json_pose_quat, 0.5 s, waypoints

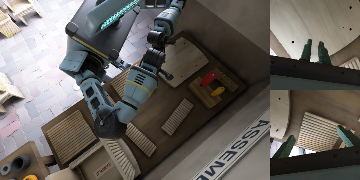R 403 -156 201, 0 0 -100, 0 -100 0, 110. L 421 69 75, 34 6 -94, 25 -97 2, 18. Base. Camera 461 -452 880, -17 29 -94, 93 35 -6
{"right": {"position": [0.403, -0.156, 0.201], "rotation": [0.000, -1.000, 0.000, 0.000], "gripper": 0.110}, "left": {"position": [0.421, 0.069, 0.075], "rotation": [0.010, -0.977, -0.124, -0.174], "gripper": 0.018}, "base": [0.000, 0.000, 0.000]}

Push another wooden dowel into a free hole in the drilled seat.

{"right": {"position": [0.403, -0.156, 0.200]}, "left": {"position": [0.613, 0.100, 0.106], "rotation": [0.035, -0.987, -0.014, -0.154]}}
